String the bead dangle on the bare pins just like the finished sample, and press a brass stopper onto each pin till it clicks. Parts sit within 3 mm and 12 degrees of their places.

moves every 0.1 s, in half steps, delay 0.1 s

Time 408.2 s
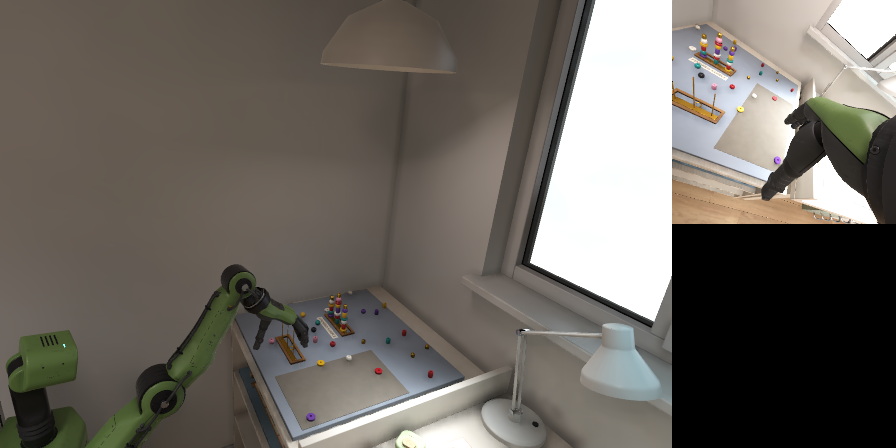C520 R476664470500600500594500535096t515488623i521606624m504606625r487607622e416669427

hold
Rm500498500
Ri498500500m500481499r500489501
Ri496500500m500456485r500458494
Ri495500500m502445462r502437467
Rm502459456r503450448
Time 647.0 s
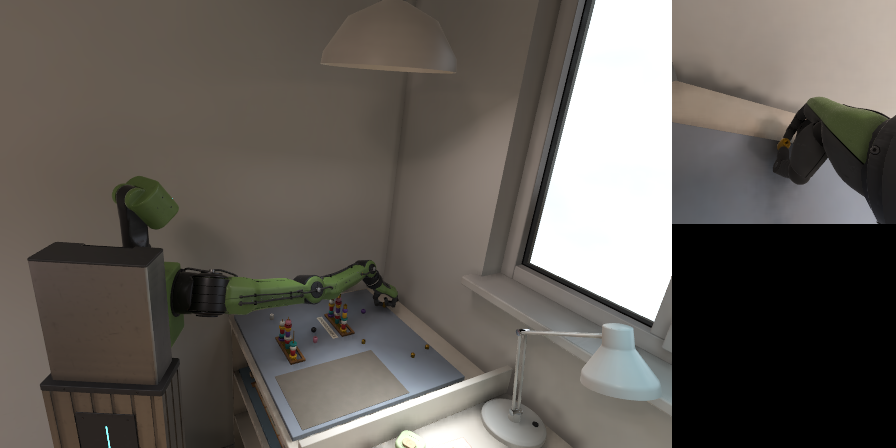C520 R565713604500599514599498513003t518533605i518559607m506543571r490540563e489663540

R499474498500502500500m500500497r500501498
R500484500m500500497r500501498
R500494500
hold
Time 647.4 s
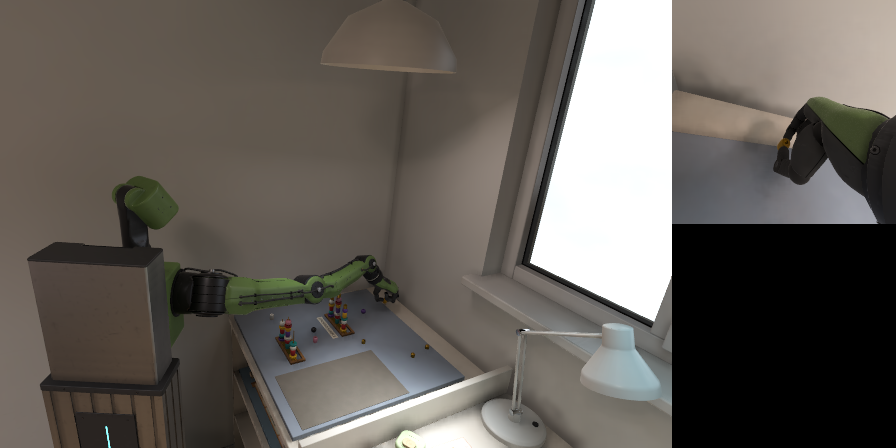C520 R565709604501599514599498512003t518533606i518559608m506543567r490541560e490663539

hold
R498496501
R498490501e499494498
R500478500e499482498
R499468498e500470500
R499458498e502462499
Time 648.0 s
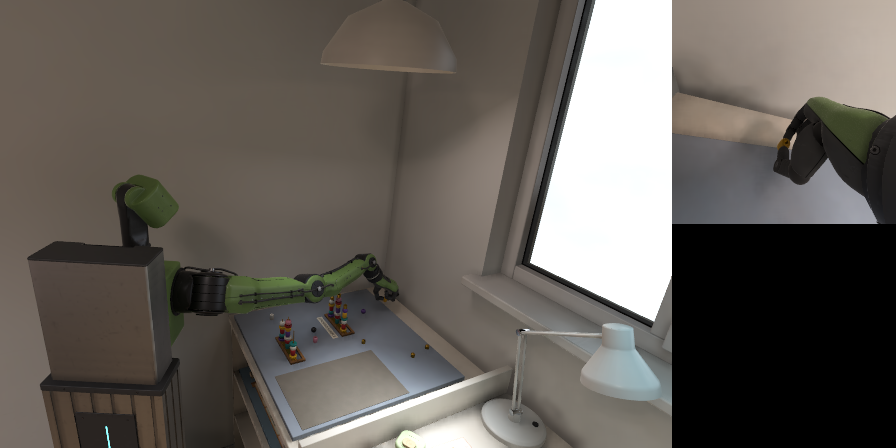C520 R565707604501599514599498512003t518533606i518559608m506543566r490541559e490661539

R500452500e502460499
R500458500e502464499
R500466500e499468498
R500468500e499468498
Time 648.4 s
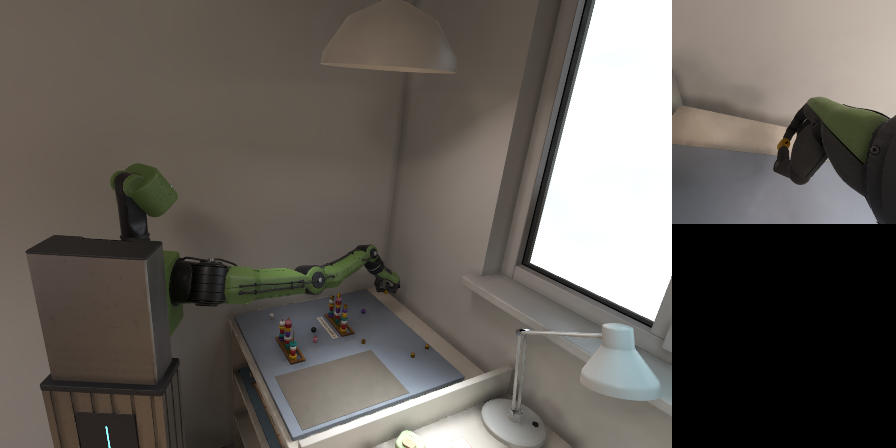C520 R565697604501599514599498512003t518533606i518559608m506543566r490541559e490654539

R498466501e499468498
R498466501e499468498
R499470498e499468498
R500468500e499466498
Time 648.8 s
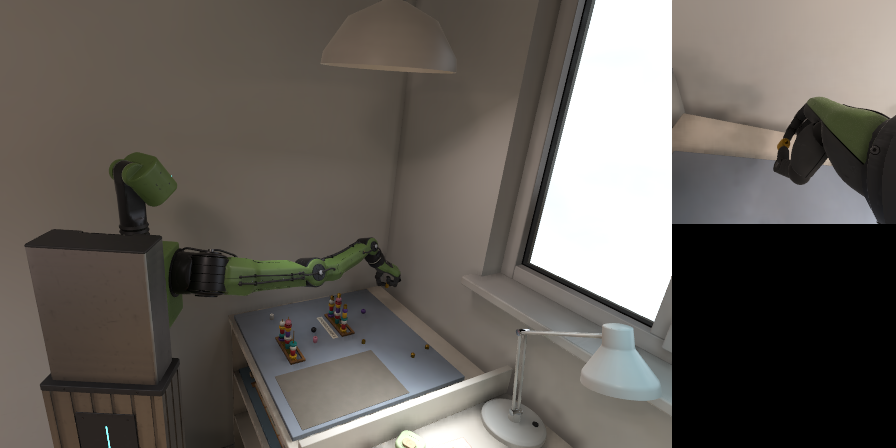C520 R565690604501599514599498512003t518533606i518559608m506543566r490541559e490647539

R500464500e500466500
R498468501e500468500
R499468498e499468498
R500464500e499466498
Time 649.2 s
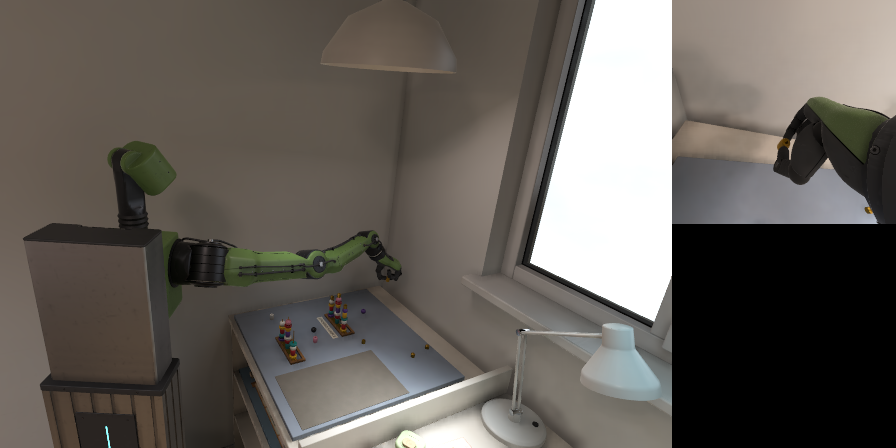C520 R565684604501599514599498512003t518533606i518559608m506543566r490541559e490640539

R500464500e500466500
R500468500e500466500
R499468498e499466498
R498464501e499464498
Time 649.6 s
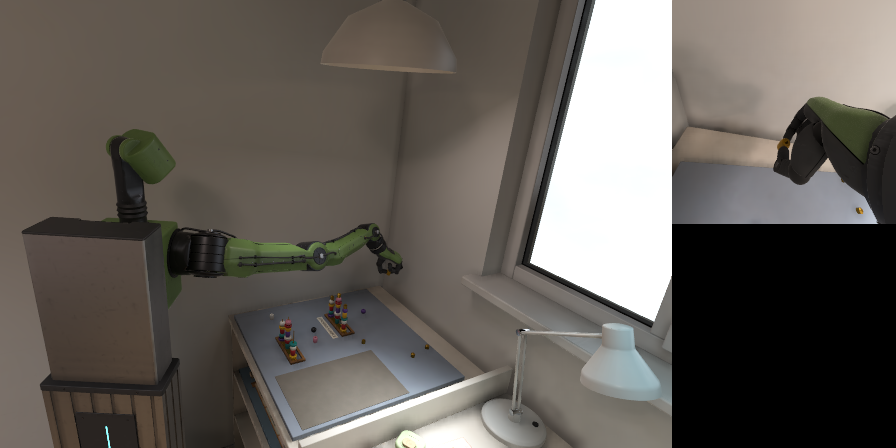C520 R565677604501599514599498512003t518533606i518559608m506543566r490541559e490633539

R498464501e499464498
R500462500e500464500
R500464500e500466500
R500466500e499468498
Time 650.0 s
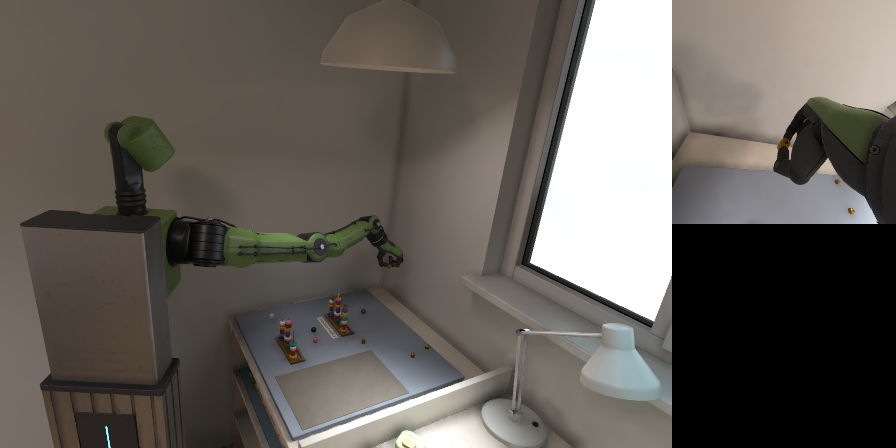C520 R565669604501599514599498512003t518533606i518559608m506543566r490541559e490625539

R500468500e499468498
R499470498t499502499i501496498m500501500r500501499e499468498
R499466498e499466498
R498464501e499466498
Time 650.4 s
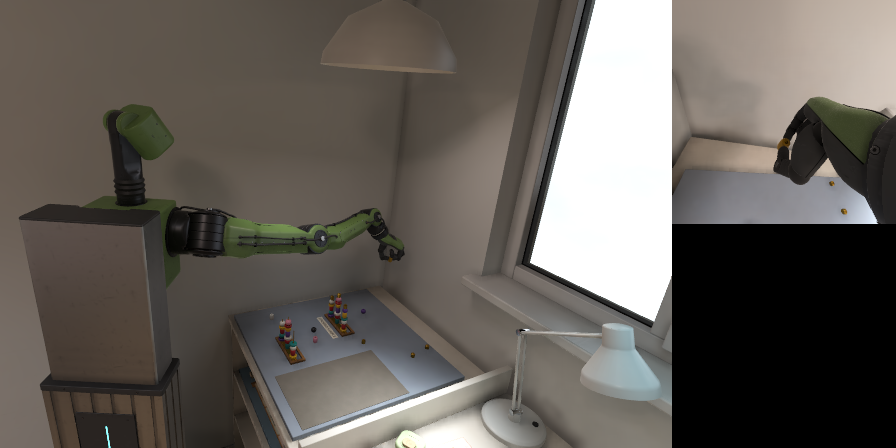C520 R565663604501599514599498512003t518533606i518559608m506544566r490541559e490619539

R498470501e500466500
R500480500e497470499
Re498482497
hold
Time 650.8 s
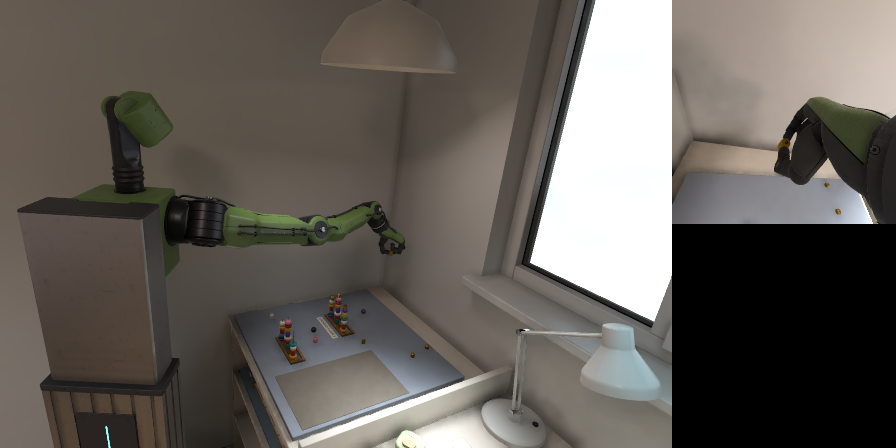C520 R565657604501599514599498512003t517533606i518559608m506544566r490542558e490612539

hold
hold
hold
hold
R500492500e499494498
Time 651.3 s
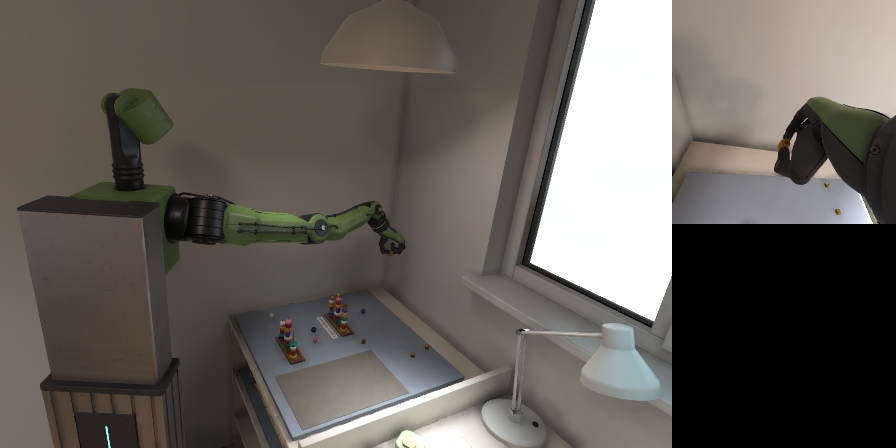C520 R565657604501599514599498512003t517533606i518559608m506544566r490542558e490611539

R500482500e500486500
R498470501e500476500
R497460499e501468497
R499454498e501462497
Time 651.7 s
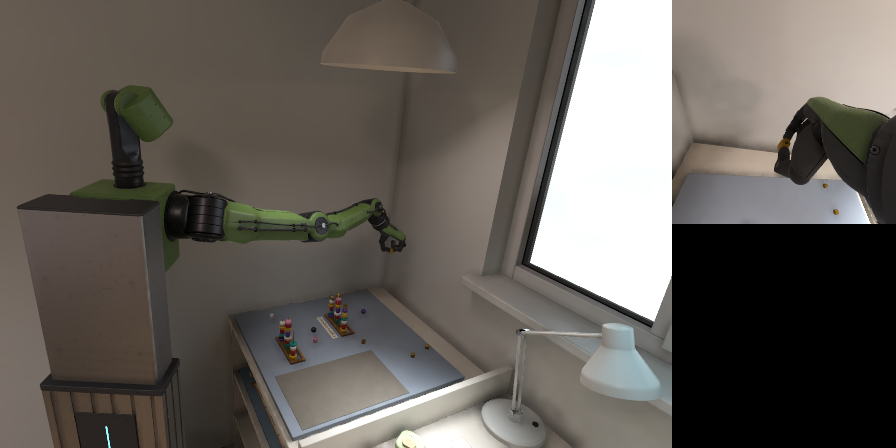C520 R565653604501599514599498512003t517533606i518559608m506544566r490542558e490608539

R499458498e502462499
R500462500e500464500
R498468501e500466500
R498464501e500466500
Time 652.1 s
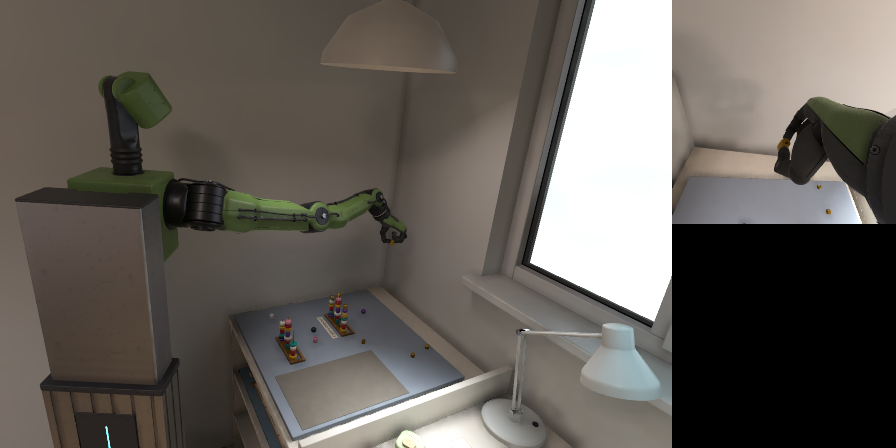C520 R565645604501599514599498512003t517533606i518559608m506544566r490542558e490601539

R500466500e499466498
R500464500e500466500
R499468498e499468498
R500466500e499466498
